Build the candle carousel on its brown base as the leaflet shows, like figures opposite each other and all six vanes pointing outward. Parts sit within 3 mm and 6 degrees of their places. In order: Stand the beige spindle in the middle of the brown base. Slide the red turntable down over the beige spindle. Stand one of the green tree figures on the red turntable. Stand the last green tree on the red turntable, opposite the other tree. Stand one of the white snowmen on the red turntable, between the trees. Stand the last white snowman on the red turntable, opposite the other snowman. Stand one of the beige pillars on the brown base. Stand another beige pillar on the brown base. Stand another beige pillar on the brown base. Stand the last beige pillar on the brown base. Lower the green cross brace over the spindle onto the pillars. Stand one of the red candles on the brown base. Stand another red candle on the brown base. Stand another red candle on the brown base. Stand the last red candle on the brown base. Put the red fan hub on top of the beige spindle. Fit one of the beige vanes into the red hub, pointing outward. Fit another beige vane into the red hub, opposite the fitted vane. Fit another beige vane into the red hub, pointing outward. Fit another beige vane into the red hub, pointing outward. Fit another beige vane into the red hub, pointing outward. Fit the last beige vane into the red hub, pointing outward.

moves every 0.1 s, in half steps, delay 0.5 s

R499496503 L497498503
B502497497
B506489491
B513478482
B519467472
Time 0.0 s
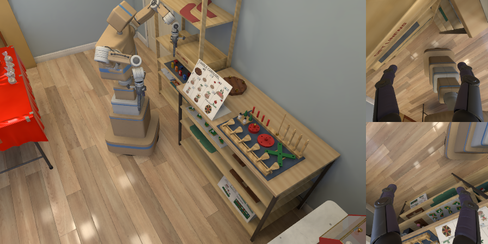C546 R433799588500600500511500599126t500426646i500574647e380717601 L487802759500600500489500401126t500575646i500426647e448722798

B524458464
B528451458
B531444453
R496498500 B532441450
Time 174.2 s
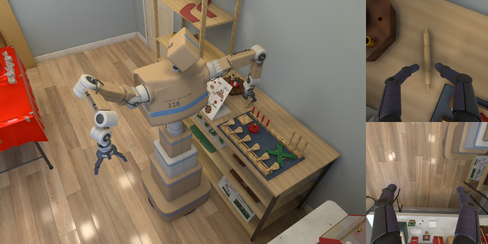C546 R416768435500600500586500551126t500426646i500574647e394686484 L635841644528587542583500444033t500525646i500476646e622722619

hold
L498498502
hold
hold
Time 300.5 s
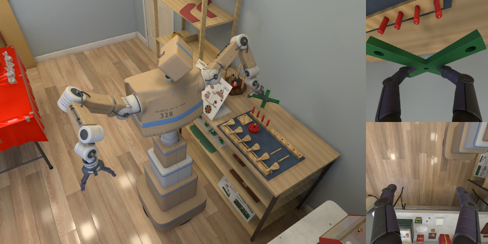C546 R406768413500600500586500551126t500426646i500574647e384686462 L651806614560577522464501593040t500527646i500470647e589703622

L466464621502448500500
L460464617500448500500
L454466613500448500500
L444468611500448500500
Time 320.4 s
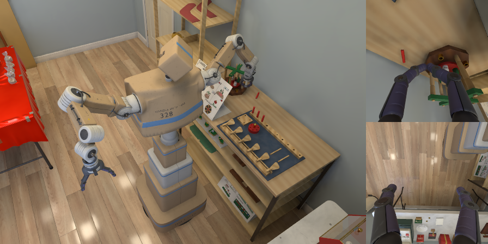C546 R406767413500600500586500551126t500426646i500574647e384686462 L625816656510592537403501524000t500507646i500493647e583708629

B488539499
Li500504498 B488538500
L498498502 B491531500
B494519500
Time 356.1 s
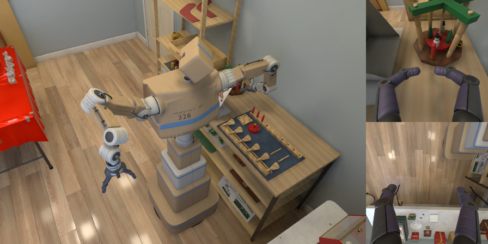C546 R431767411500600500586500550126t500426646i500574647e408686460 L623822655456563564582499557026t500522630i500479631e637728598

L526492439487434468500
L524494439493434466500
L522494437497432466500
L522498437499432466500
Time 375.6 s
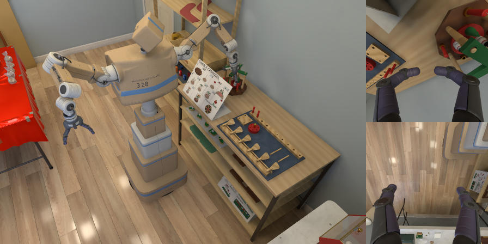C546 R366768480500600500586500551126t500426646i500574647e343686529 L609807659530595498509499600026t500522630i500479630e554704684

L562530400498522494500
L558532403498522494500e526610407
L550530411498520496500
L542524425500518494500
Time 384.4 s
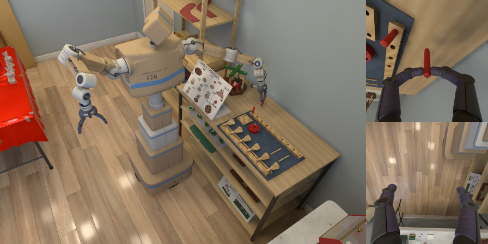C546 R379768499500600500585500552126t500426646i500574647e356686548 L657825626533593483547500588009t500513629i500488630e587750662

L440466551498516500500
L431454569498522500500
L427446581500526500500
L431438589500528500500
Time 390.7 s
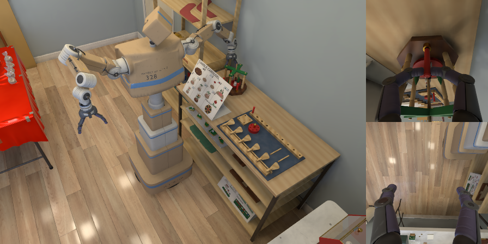C546 R379767499500600500585500552126t500426646i500574647e356686548 L607826722508593463598499519009t500513629i500488630e559727718

hold
L498500502
L498500502
L498502500
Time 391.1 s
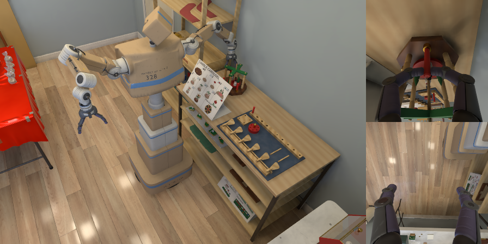C546 R379767499500600500585500552126t500426646i500574647e356686548 L607827722508593463598500519009t500513629i500488630e559727718

L498504500
L498508500
L498508500
L498508500
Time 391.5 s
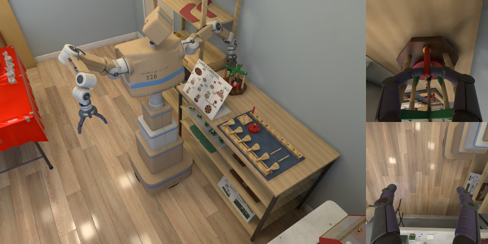C546 R379767499500600500585500552126t500426646i500574647e356686548 L607827722508593463598499519009t500513629i500488630e559728718

L498508500
L498506500
hold
hold
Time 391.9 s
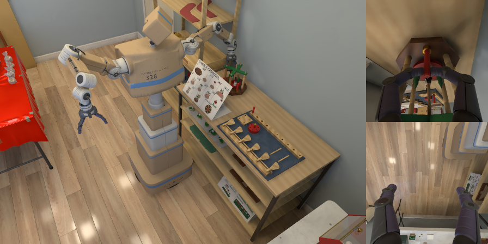C546 R379767499500600500585500552126t500426646i500574647e356686548 L607829722508593463598500519009t500513629i500488630e560729718

hold
Lt500497499i500505498
Lt500501500i500501500
Lt500502500i500498500
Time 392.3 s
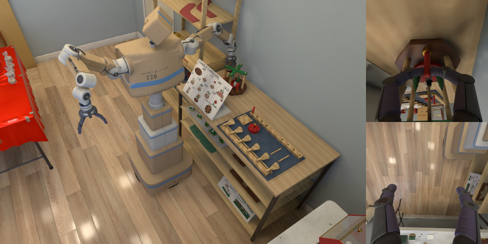C546 R379767499500600500585500552126t500426646i500574647e356686548 L607831722508593463598499519009t500513629i500488630e560731718

Lt500504500i500496500
Lt500507500i500492500
Lt500507500i500492500
Lt500504500i500495500
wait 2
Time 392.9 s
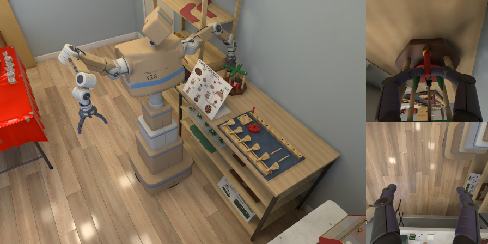C546 R379767499500600500585500552126t500426646i500574647e356686548 L607831722508593463598499519012t500515630i500487630e560731718

hold
L498496502
L498490504
L496482506
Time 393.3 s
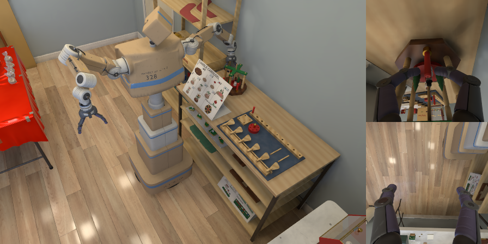C546 R379767499500600500585500552126t500426646i500574647e356686548 L607831722508593463598499519026t500522630i500479630e560731718

L496472510
L494462512
L494450514
L494434512
L496418508
L498402506
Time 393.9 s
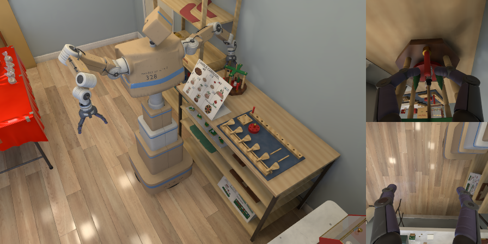C546 R379767499500600500585500552126t500426646i500574647e356686548 L607829723508593463598499519026t500522630i500479630e560730718

L498392502
L498392500
L498400500
L498418500
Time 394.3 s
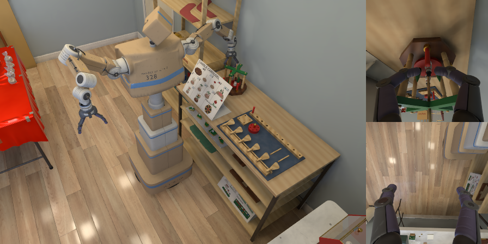C546 R379767499500600500585500552126t500426646i500574647e356686548 L607820725508593464598499519026t500522630i500479630e558723718

L498446500
L498468502
hold
hold
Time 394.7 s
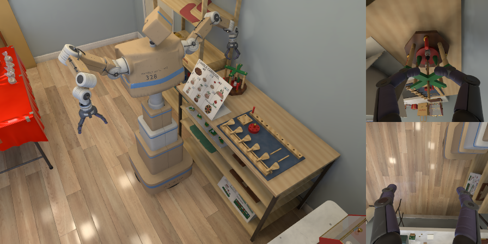C546 R379767499500600500585500552126t500426646i500574647e356686548 L607800726508593464598499519026t500522630i500479630e554708716

L498498500
hold
Lt500502503i500498503
Lt500512511i500487511
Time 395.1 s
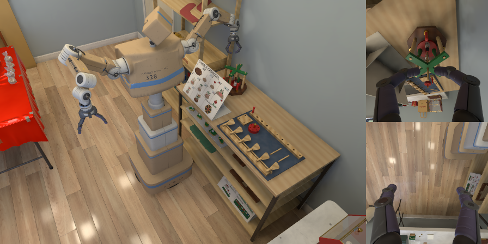C546 R379767499500600500585500552126t500426646i500574647e356686548 L607787726508593464598499519026t500522630i500479630e552702714

Lt500529517i500468517
Lt500540514i500459514
Lt500539505i500464506
Li500477500
Lt500512498i500487498
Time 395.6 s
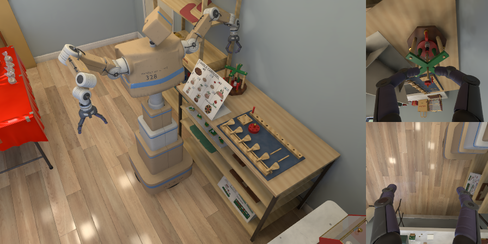C546 R379767499500600500585500552126t500426646i500574647e356686548 L607787726508593463598499519029t500523631i500478632e552702714

hold
hold
L498496500t500488500i500511499
L498494500t500487500i500512500
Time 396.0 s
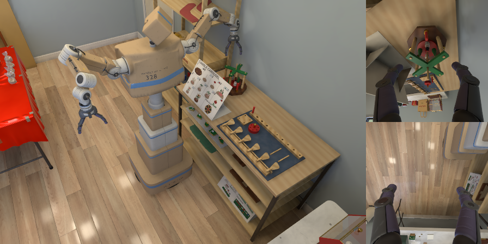C546 R379767499500600500585500552126t500426646i500574647e356686548 L607787726508593463598499519116t500568648i500435648e552702714

Lt500489500i500511500
Lt500492499i500511499
Lt500494500i500511500
Lt500494500i500511500
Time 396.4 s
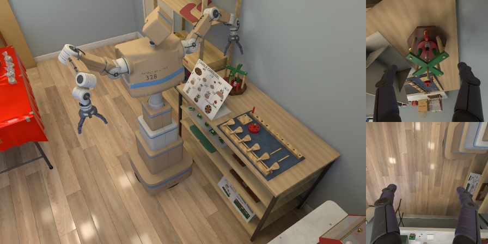C546 R379767499500600500585500552126t500426646i500574647e356686548 L607787726508593463598499519126t500575646i500426647e552702714

Lt500494500i500512500
Lt500493500i500512500
Lt500493500i500512500
Lt500492500i500512500
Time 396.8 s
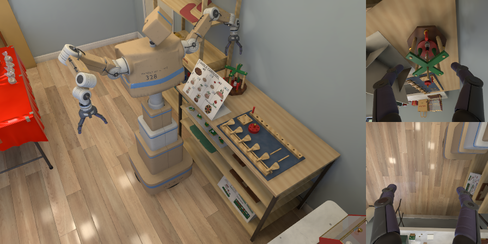C546 R379767499500600500585500552126t500426646i500574647e356686548 L607787726508593463598499519099t500559646i500443647e552702714

Lt500492500i500512500 B504500500
Lt500492500i500512500 B512500500
Lt500492500i500512500 B522501500
Lt500489500i500510500 B532501500
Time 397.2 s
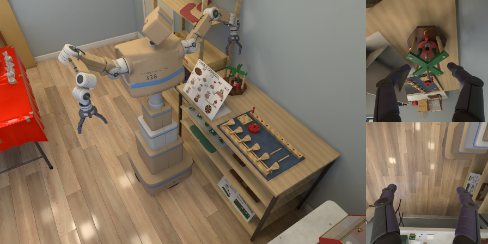C546 R379767499500600500585500552126t500426646i500574647e356686548 L607787726508593463598499519078t500551646i500457647e552702714

Lt500488500i500505500 B540501500
Lt500488500i500504500 B545501499
Lt500494500 B550502499
L498496500t500497499i500508498 B551502499
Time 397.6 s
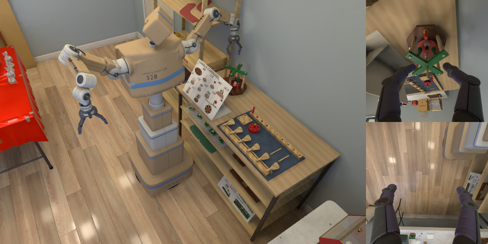C546 R380767498500600500585500552126t500426646i500574647e357686546 L608787724508593463598499519054t500541646i500470647e553702712

Lt500497500i500501500 B550501500
Lt500495499i500506498 B546501500
Lt500498500i500497501 B541501500
Lt500498500 B533501499
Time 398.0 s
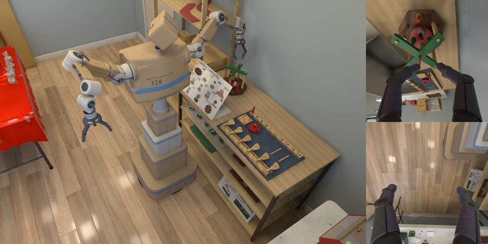C546 R390767483500600500586500552126t500426646i500574647e365686534 L618787709508593463598499519033t500528646i500478647e562702700

B524501499
B514501500
Lt500499500
hold
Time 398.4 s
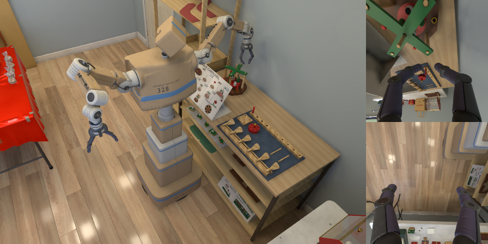C546 R401768466500600501586500552126t500426646i500574647e376686517 L629786692507593463598500519024t500523646i500483646e573701683

hold
hold
hold
L500498486502506500500
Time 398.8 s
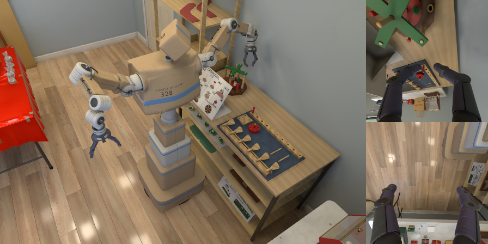C546 R405767459500600500586500552126t500426646i500574647e381686509 L633786685507593463598500519026t500522646i500479647e578702674

L500498472504514500500
L503502448508526500500
L505510426512536500500
L507520402516546500500
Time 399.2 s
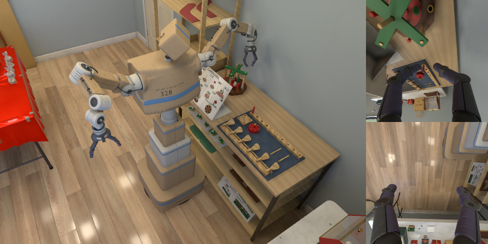C546 R405767459500600500586500552126t500426646i500574647e382686508 L633786685508593463598499519026t500522646i500479647e579701674

L509528388518552500500
L507536386516554498500
L507544386516556496500
L505548392514554494500
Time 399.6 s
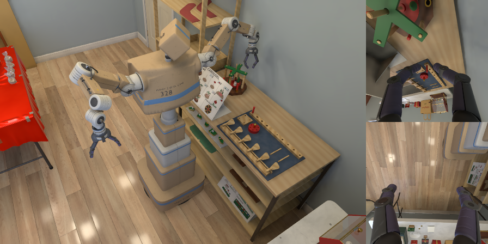C546 R405767459500600500586500552126t500426646i500574647e382686508 L634787678503594466600499506026t500522646i500479647e580699671

L505554392514552492500
L505558398512550490500
L505562398512550490500
L503562404510546490500
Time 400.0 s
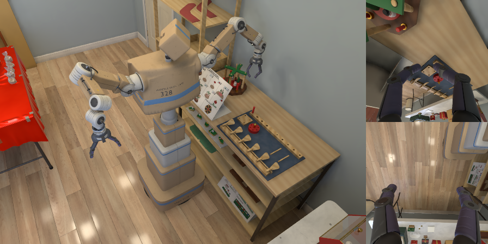C546 R405768459500600500586500552126t500426646i500574647e382686508 L635794656493598479595500470026t500522646i500479647e588693658

L503562412508542490500
L503554428506536490500
L501544446504526492500
L500528466502516494500
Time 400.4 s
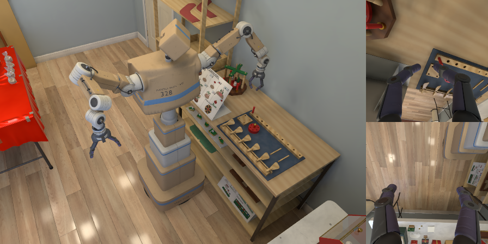C546 R405767459500600500586500552126t500426646i500574647e382686508 L637806634493599492577500437026t500522646i500479647e598694644

L500512484500508496500
L500502494
L498500498498502498500
R498498502
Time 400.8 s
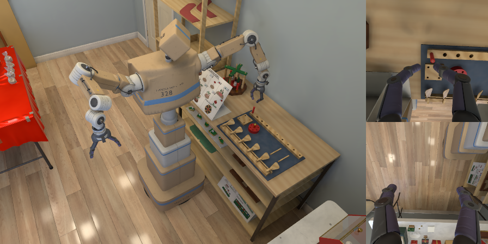C546 R405767459500600500586500552126t500426646i500574647e382686508 L638819618498600500556501417026t500522646i500479647e606702631

hold
hold
hold
hold
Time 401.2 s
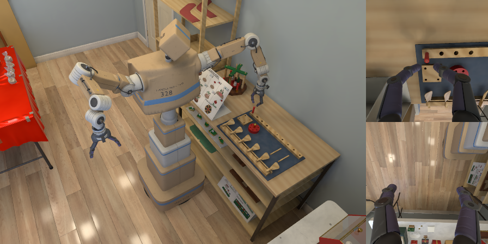C546 R405767459500600500586500552126t500426646i500574647e382686508 L638822614500600500552500415026t500522646i500479647e608705628

L498504502t500498500i500504499
L498512502t500495498i500509497
L500522504t500499500i500503499
L500530504i500498501
L498534504
L498532502
L498522502
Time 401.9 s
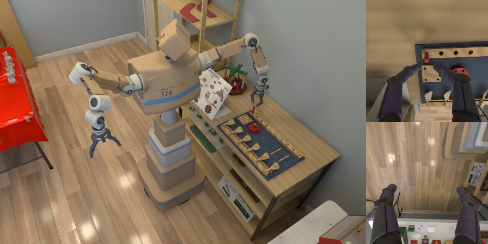C546 R405767459500600500586500552126t500426646i500574647e382686508 L638823614500600500552500414025t500521646i500480647e608705628

L498512502
hold
L498500500
hold
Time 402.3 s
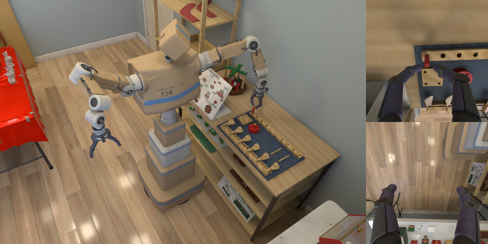C546 R405767459500600500586500552126t500426646i500574647e382686508 L638829614500600500552500414021t500520646i500482646e610710628

L498498500
hold
hold
hold
